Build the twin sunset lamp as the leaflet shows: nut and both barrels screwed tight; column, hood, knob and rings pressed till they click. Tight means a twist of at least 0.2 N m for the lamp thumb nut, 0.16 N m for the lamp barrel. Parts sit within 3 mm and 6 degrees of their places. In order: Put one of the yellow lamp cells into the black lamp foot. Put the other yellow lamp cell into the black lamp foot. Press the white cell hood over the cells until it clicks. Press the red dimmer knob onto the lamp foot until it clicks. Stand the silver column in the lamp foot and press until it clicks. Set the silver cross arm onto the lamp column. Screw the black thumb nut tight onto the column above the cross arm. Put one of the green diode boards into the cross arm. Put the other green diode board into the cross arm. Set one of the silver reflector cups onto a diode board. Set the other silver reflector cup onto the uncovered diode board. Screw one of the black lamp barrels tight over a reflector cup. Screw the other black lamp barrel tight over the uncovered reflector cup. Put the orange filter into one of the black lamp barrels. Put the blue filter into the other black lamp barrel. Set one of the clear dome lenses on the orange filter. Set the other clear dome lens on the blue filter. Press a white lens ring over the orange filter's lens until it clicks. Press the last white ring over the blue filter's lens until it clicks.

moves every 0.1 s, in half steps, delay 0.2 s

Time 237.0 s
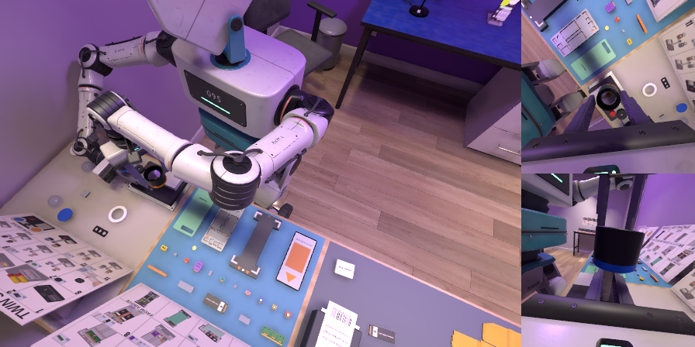C561 R416686343589508456456500410020e362646439 L426667339500600500437500422061e491600301

L499502497500384500500
L498500499500384500500
L500500500500384500500
L500500500500384500500e506466514
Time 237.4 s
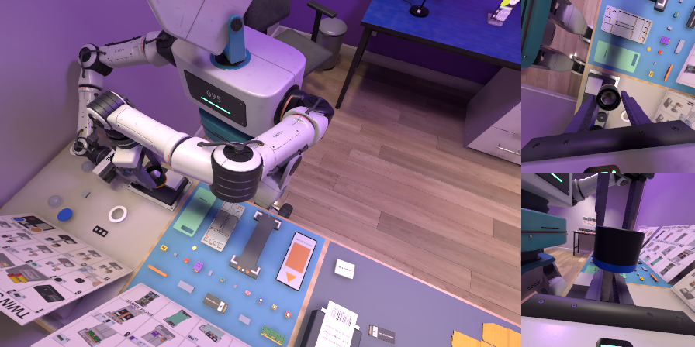C561 R416686343589508456456500410020e362646439 L426667339500600500532500405061e492595303

L500500500500382500500
L498500499500382500500
L498500499500384500500
L498500499500384500500
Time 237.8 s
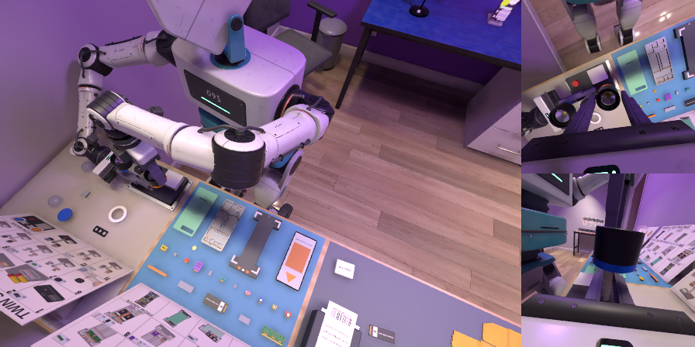C561 R416686343589508456456500410020e362646438 L426667339500600500594500465061e493588306

L500500500500384500500
L501500498500386500482
L501500498500424500500
L500502500500470500500
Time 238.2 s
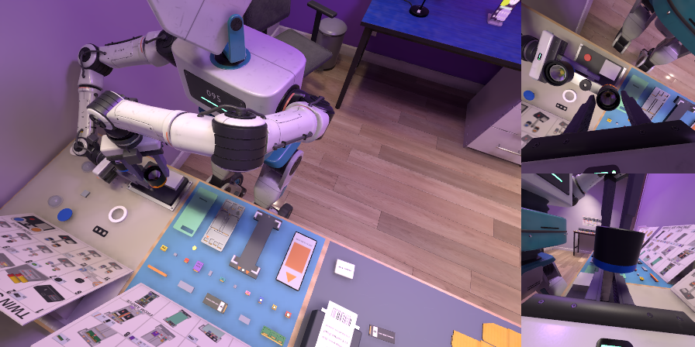C561 R416686343589508456456500410020e362646438 L426666339500600500587500549061e493581311

L500502500
hold
L500500500
L500500500501504498500
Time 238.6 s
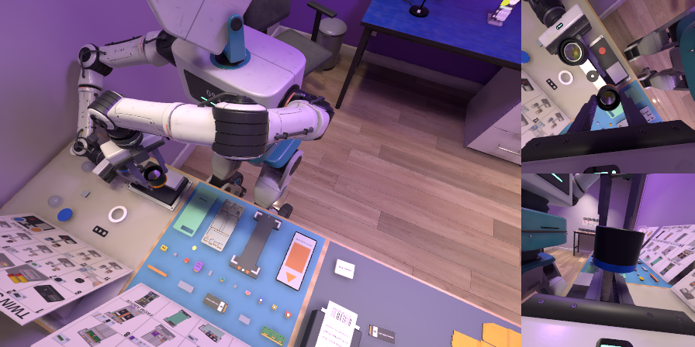C561 R416686343589508456456500410020e362646438 L426667339499600500579501561053e494580312

L500500500501540498500
L500500500500586500500
L500500500500610500500
L500500500500616500500
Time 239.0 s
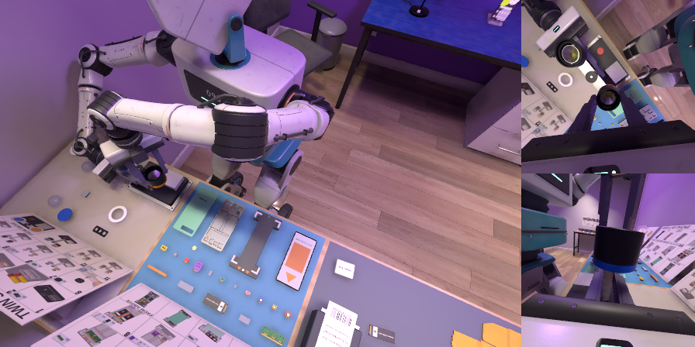C561 R416686343590508456456500410020e362646438 L426667339500600500591500542053e493583310

L500500500500618500500
L500500500500616500500
L500500500500616500500e496524487
L500500500500616500500
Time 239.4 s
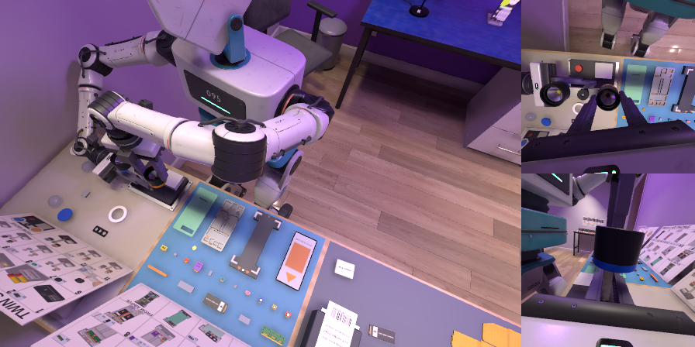C561 R416686343590508456456500410020e362646438 L426667339499600500585500448053e492590305

L500500500500616500500
L498500499500618500500
L498500499500618500500
L500500500500616500500
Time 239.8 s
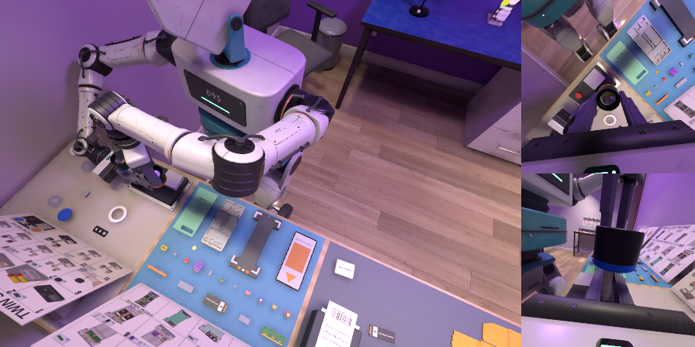C561 R416686343590508456456500410020e362646438 L426667339499600500513500401053e492596302

L500500500500616500500
L499500502500618500500
L499500502500618500500
L499500502500616500500
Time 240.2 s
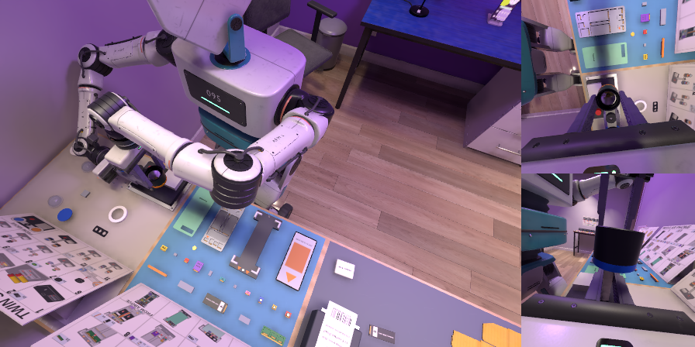C561 R416686343590508456456500410020e362646438 L426667339500600501440500420053e491602300

L499500502500616500500e496512500
L499500502500616500500
L499500502500618500500
L500500500500618500500
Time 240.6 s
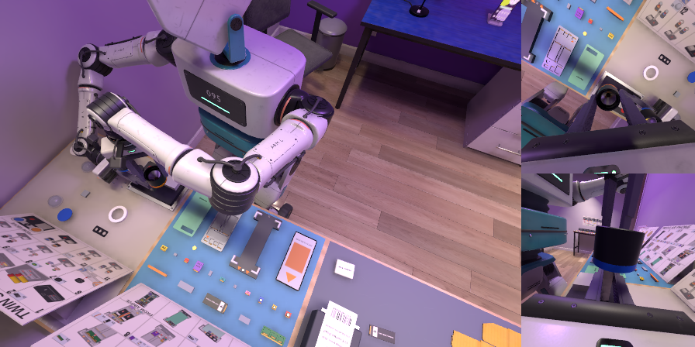C561 R416686343590508456456500410020e362646439 L426667339500600500400500495053e490606300

L500500500500616500500
L500500500500616500500
L500500500500618500500
L500500500500618500500
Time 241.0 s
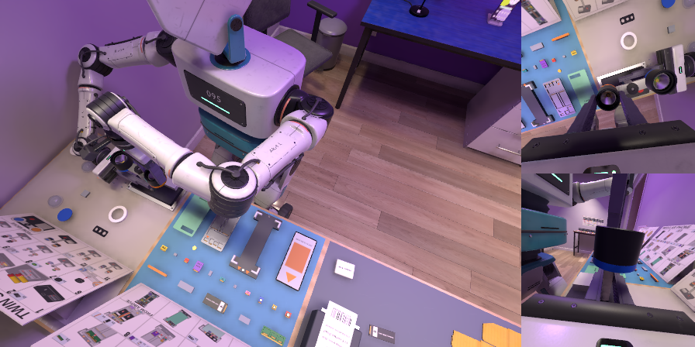C561 R416686343590508456456500410020e362646439 L426667339500600500441500581053e489610299

L500500500500616500500
L500500500500614500500
L500500500500578500500
L500500500500530500500
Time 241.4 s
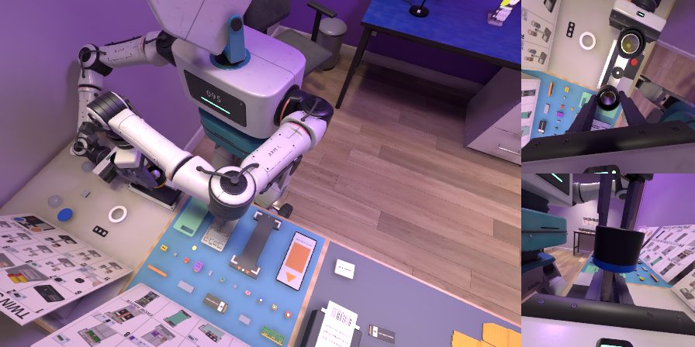C561 R416686343590508456456500410020e362646439 L425667339500600500525500597053e488613299

hold
hold
L500500500500500500510
R498510499 L500500500500500500508
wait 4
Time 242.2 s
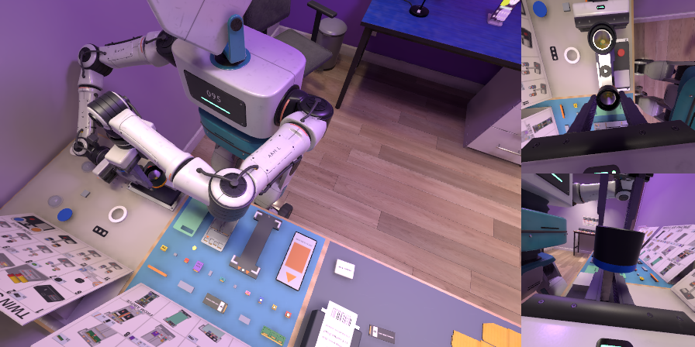C561 R416686343590508456456500410020e362646438 L425667339500600499538500593053e488613299

hold
hold
L499500497500482500500
L501500498500442500500
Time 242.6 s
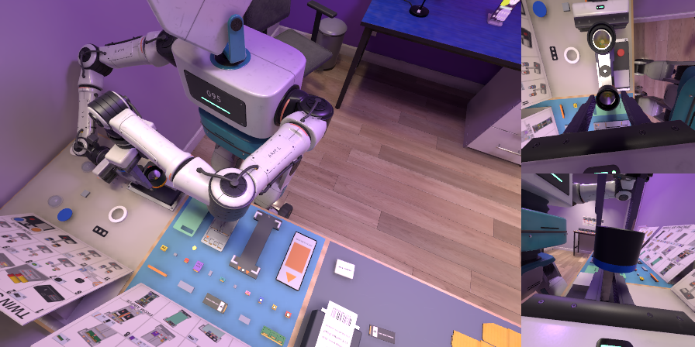C561 R416686343590508456456500410020e362646438 L426667339500600499538500593061e488613299

L500502500500408500500
L500502500500394500500e504484500
L498500499501392498500
L498500499500392500500
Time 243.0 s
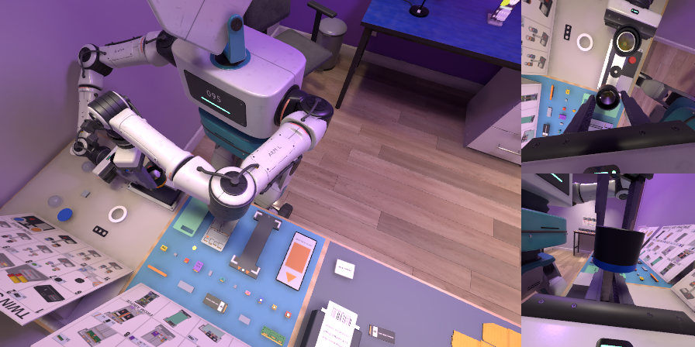C561 R416686343590508456456500410020e362646438 L426667339500600499469501595061e488611299

L500502500502392501500
L501500498502394501500
L498500499500394500500
L497500501500392500500
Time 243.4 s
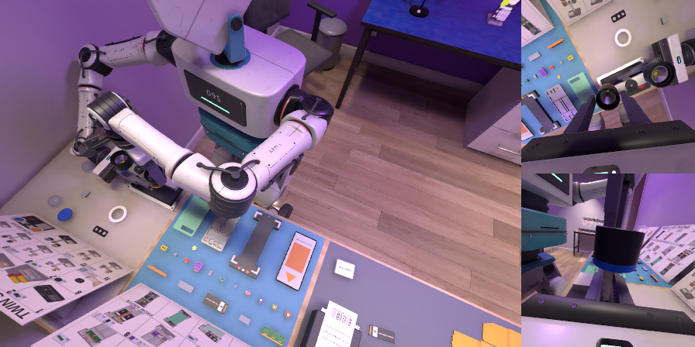C561 R416686343590508456456500410020e362646438 L426667339500600500410500543061e489608299

L500500500500392500500e505478503
L501500498500392500500
L500500500500394500500
L498500499502394501500
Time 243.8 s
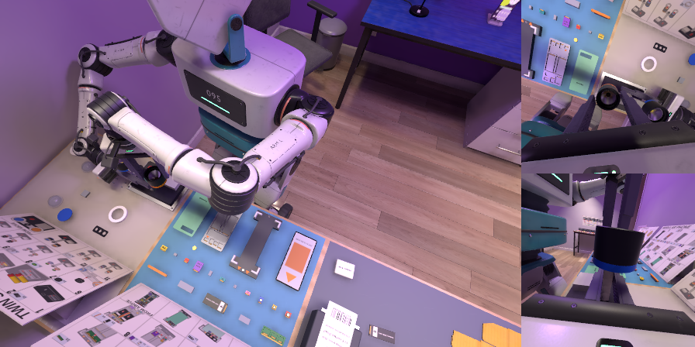C561 R416686343590508456456500410020e362646438 L426667339500600500404500473061e490604300

L498502499502392501500
L498502499500392500500
L500500500500394500500
L500500500500394500500e507472508
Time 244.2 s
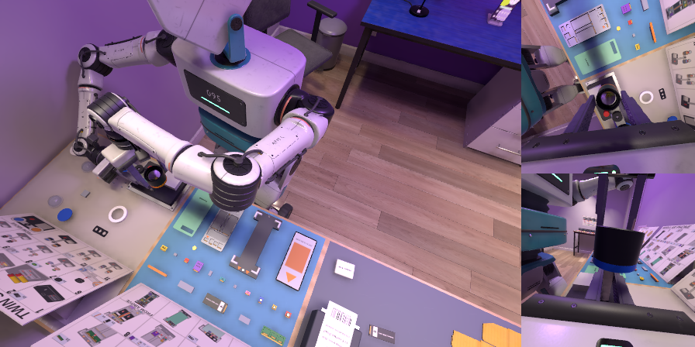C561 R416686343590508456456500410020e362646438 L426667339500600500453500412061e491601301

L500500500500410500482
L498500499500450500500
hold
hold
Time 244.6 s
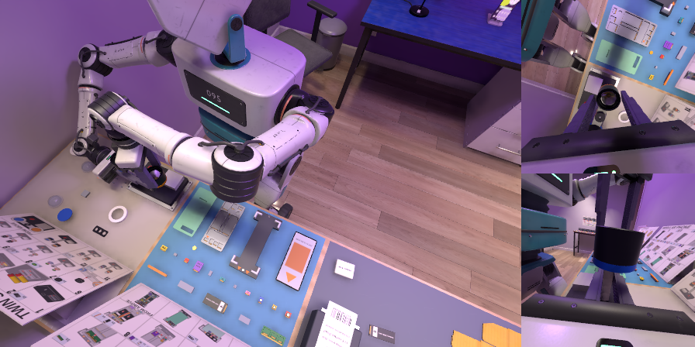C561 R416686343590508456456500410020e362646438 L426667339500600500513500401053e491596302

hold
hold
L499500502500514500500
L499500502500544500500
L500500500500570500500
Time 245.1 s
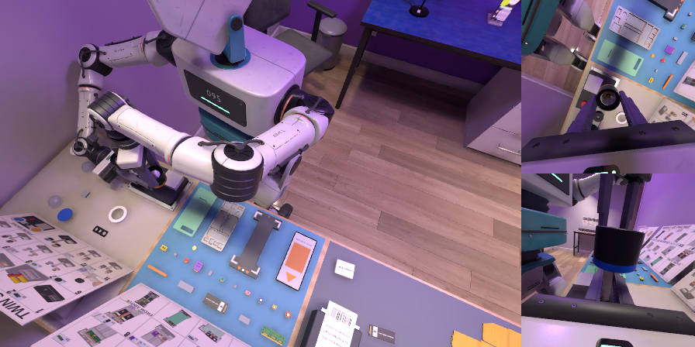C561 R416686343590508456456500410020e362646438 L426667339500600500505500400053e491596302

L500500500500580500500
L499500502500582500500
L499500502500582500500
L499502502500588500500
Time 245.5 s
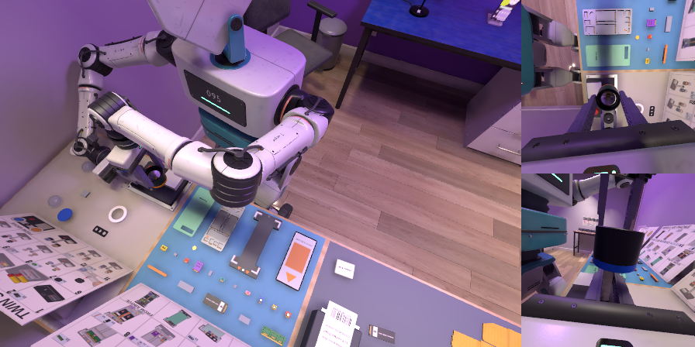C561 R416686343590508456456500410020e362646438 L426667339500600500455500411053e491600301

L499504502500600500500
L499506502500610500500
L499508502501614498500
L499510502501608498500
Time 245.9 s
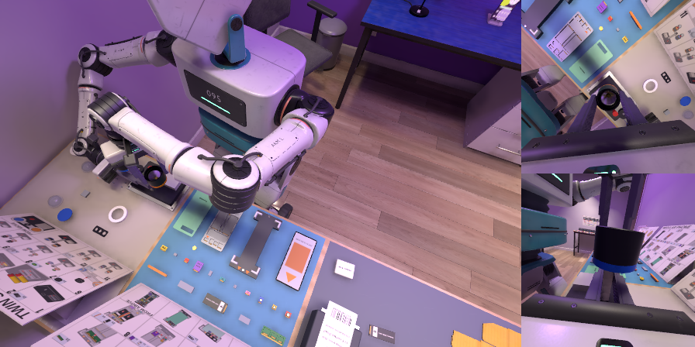C561 R416686343590508456456500410020e362646438 L426667339500600500407500465053e490604300

L499510502500592500500
L499510502500576500500
L499510502501570498500
L499510502501570498500e498508499
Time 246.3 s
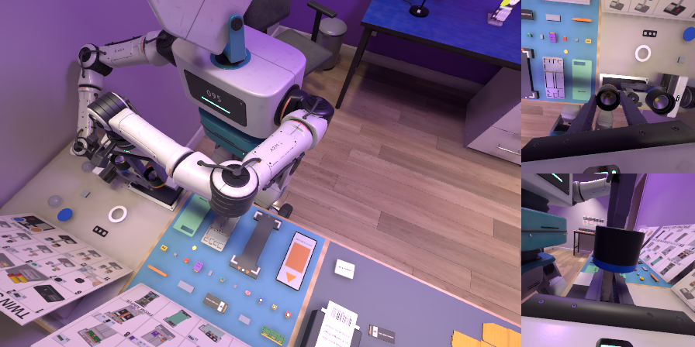C561 R416686343590508456456500410020e362646438 L426667339500600500406500534053e489608299

L502512501501570498500
L502512501501558498500
L502510501501532498500
hold
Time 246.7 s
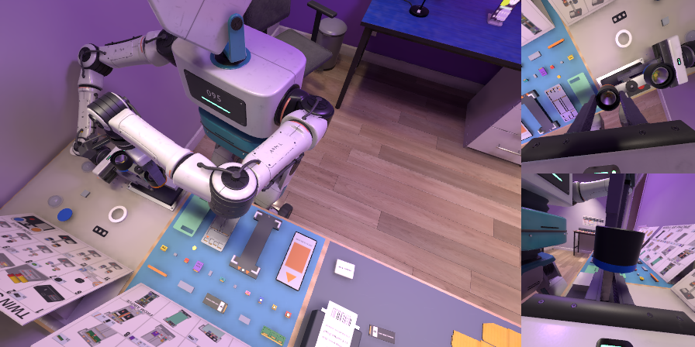C561 R416686343590508456456500410020e362646438 L426667339500600500434500575053e489609299

L500510500500504500500
hold
hold
L500510500501510498500
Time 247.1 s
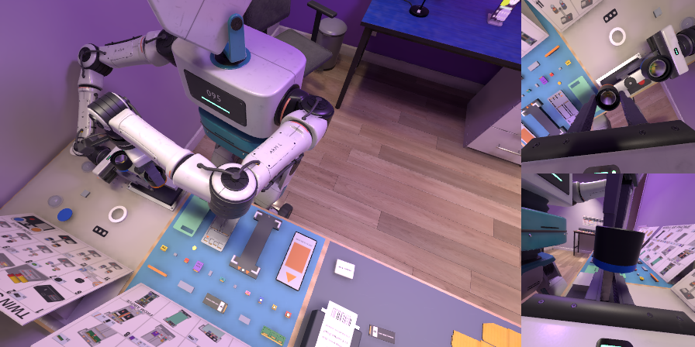C561 R416686343589508456456500410020e362646438 L426667339500600500435500576053e489609299

L500510500501516498500
L500510500500512500500
hold
hold
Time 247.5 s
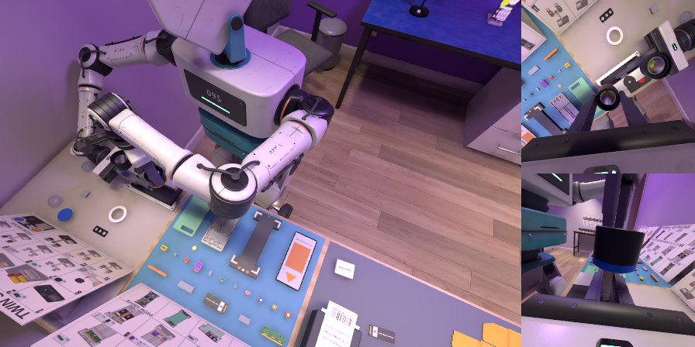C561 R416686343589508456456500410020e362646438 L426667339500600500441500580053e489610299

L500508500501510498500
L500510500501516498500
L500510500500514500500
hold
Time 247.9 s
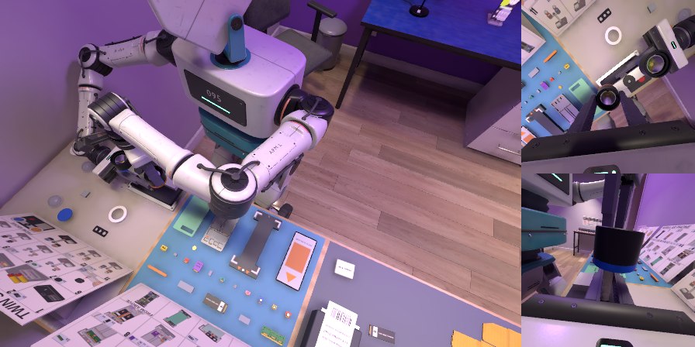C561 R416686343589508456456500410020e362646438 L426667339500600500444500583053e488610299

hold
L498502499500500500500
hold
hold
hold
L498500499
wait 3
L500500500500500500510
L500500500500500500509
hold
hold
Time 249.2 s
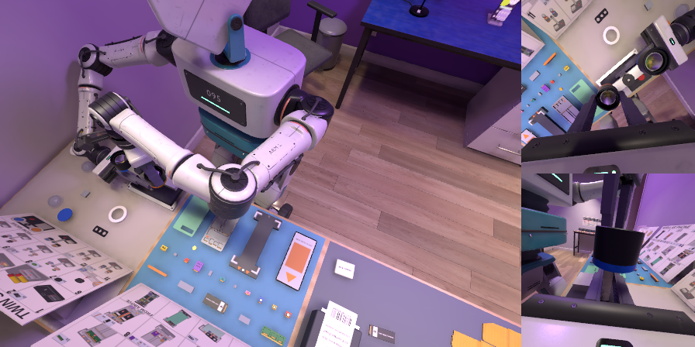C561 R416686343590508456456500410020e362646438 L426667339500600499446501584053e489610299

R498510499502502501520
hold
hold
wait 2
R500500500500500500500
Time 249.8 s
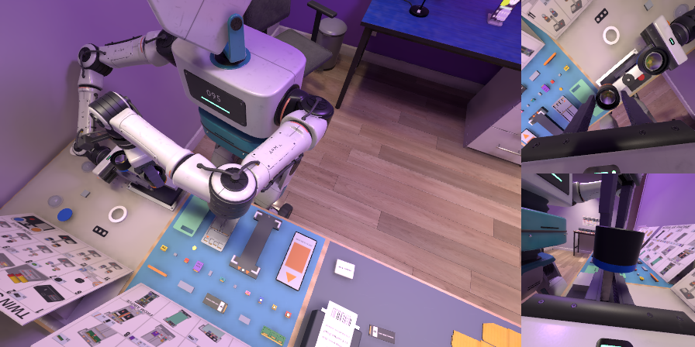C561 R416687343589509456456500410025e362646438 L426667339500600499446501584062e489610299

L500500500
R500500500
hold
hold
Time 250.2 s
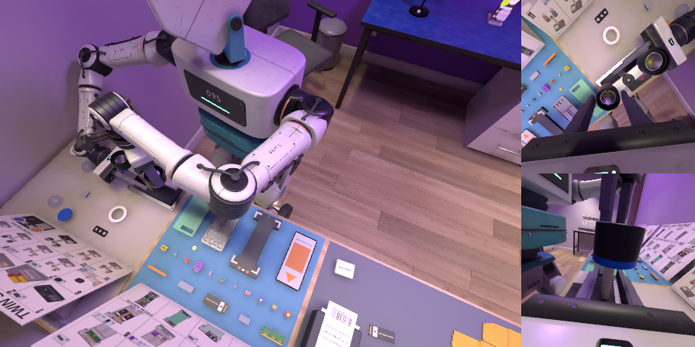C561 R416687343589509456456500410040e362646438 L426667339500600499446501584062e489610299

R481498511 L500482500503504499500
R457496523 L500458500
R435494534 L506432496
R425494540501498503500 L517420489500500500503e522438505
R431502539508486520500 L544442471e551448484
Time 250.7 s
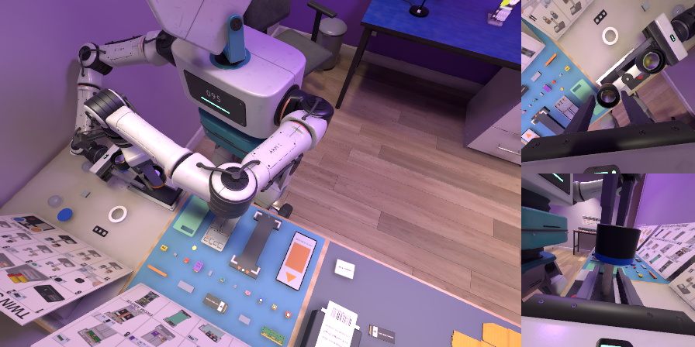C561 R410687346589509456456500410040e362644441 L426661339500600501447500585062e489606300

R441510532517474538500 L572478456
R450514528519468550500 L584512446500500500500
R455516526518466557505 L584530446
R452518523515466559500e490454463 L583540448
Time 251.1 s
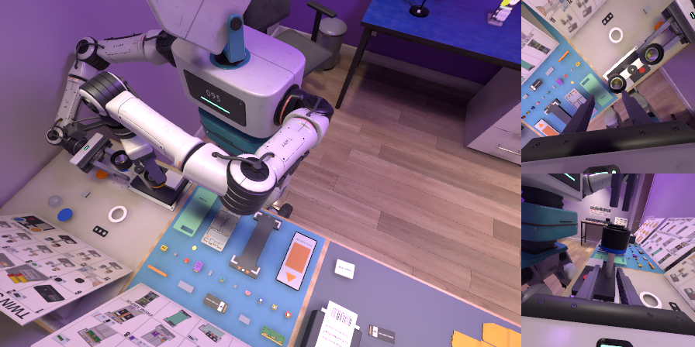C561 R394688355590534472470499405040e360639439 L440652330500600500447500585065e504601293

R449518521510466559509 L583542448501500498504
R446518517507466560500 L585542449
R445518515504466558513 L585540449e596526480
R444516512499464558500 L583540448
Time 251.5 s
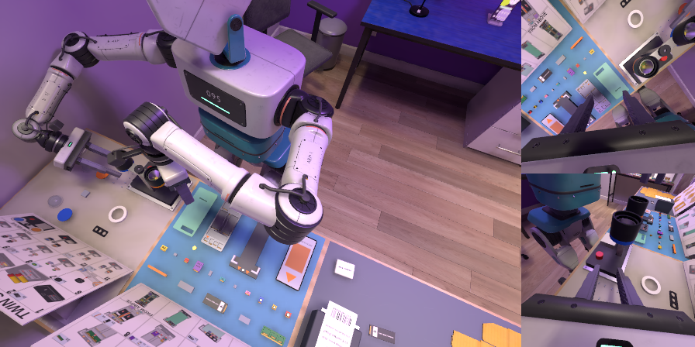C561 R384691359573568494492499400047e359630432 L456660320499600501447499585069e524608285

R441516510495464558504 L582540450
R440516507492466559500 L575538455
R441514506489468557500 L563532460498500499503
R446518504485470551500 L547522470
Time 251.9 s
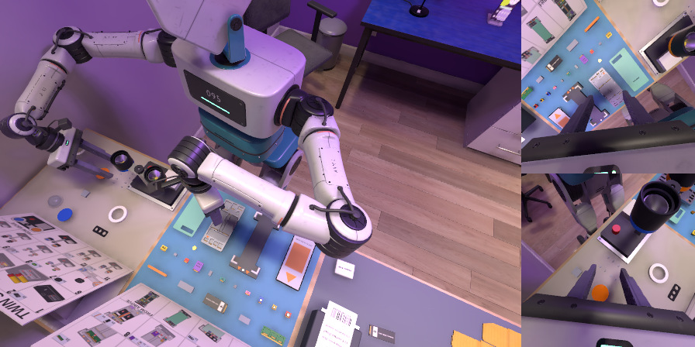C561 R370695361532595507522500402057e359624431 L476670308499600501447499585069e546615283

R456522502485474542500 L531514480
R473526500491484527500 L514506491
R489526499497494510503 L504502497
R497518501
